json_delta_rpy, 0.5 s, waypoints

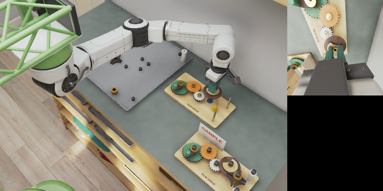R 833 -277 925, 0 0 -100, 100 1 0, 16. Base. Camera 87 -632 1916, 42 43 -80, 70 -71 -2

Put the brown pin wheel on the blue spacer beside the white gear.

{"arm": {"position": {"x": -0.2, "y": 0.3, "z": -14.2}, "grip": 0.00}, "base": {"forward": 0.1, "left": 0.0, "turn_left": 0.0}}
